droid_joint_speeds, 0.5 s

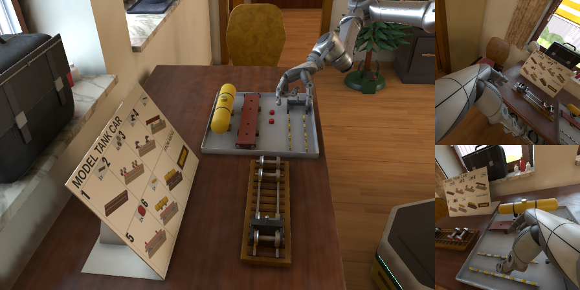R joints 33 80 -52 128 22 -37 126, 618 -260 102, 28 69 -67, 92 -39 -2, 50, tips 11 5 134, 16 97 135, 7 47 80, -11 43 71. L joints -52 101 54 135 72 -29 109, 532 350 291, 31 -76 -57, -88 -45 12, 104, tips 9 10 133, 25 -112 135, 6 -113 135, -11 -113 131. Torso joints 577. Base. Camera 1066 740 707, -15 -80 -58, -97 22 -5

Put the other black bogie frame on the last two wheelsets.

[-0.82, 0.44, 0.47, -0.11, -0.28, 0.68, 0.22, 0.51, 0.000, 0.000, 0.000, 0.000, 0.000, 0.000, 0.000, 0.000, 0.000, 0.000, 0.000, 0.000, 0.00, 0.01, 0.00, 0.00, 0.00, 0.00, 0.00, 0.00, 0.000, 0.000, 0.000, 0.000, 0.000, 0.000, 0.000, 0.000, 0.000, 0.000, 0.000, 0.000, 0.000, 0.000, 0.000, 0.000]
